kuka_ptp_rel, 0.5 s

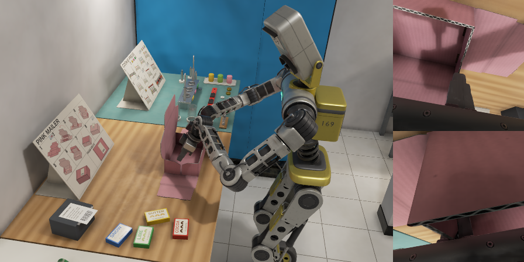R joints 40 33 -60 96 24 -72 55, 527 -155 22, 53 0 -85, 0 100 0, 3. L joints 45 20 -56 100 26 -94 56, 505 77 95, 45 0 -89, 0 100 0, 0. Torso joints 444. Base. Camera 235 1461 1099, 12 -84 -52, -99 -16 3

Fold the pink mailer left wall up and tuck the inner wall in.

R: GRIP(0.7)
L: PTP_REL {A1 -3.32, A2 6.96, A3 3.54, A4 4.10, A5 3.17, A6 3.38, A7 -2.23}
L: GRIP(32.9)
